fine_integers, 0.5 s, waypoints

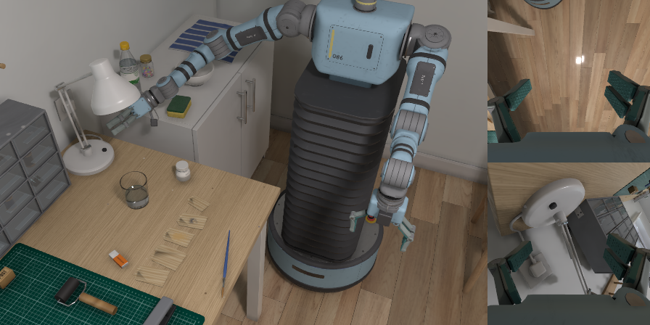R 426 -698 855, 74 -57 -37, 67 56 48, 118. L 552 212 871, 0 0 -100, 0 100 0, 120. Camera 1392 184 1846, -68 -28 -68, -39 92 0
42586,-69803,85528,10963,16074,-722,11757,55216,21239,87093,8,-31413,0,12000

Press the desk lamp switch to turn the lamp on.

43486,-70128,84241,13247,14627,319,6374,55204,21231,87050,8,-31414,3,12000
